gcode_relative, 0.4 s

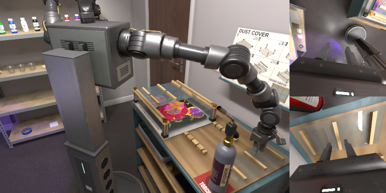R 180 -816 915, 0 0 -100, -77 64 0, 40. L 452 301 1304, 0 0 -100, -60 -80 0, 50. Base. Camera -638 -639 1588, 78 41 -48, 45 -89 -3

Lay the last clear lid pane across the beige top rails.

T1 G91 G1 X-0.4 Y0.9 Z-21.0
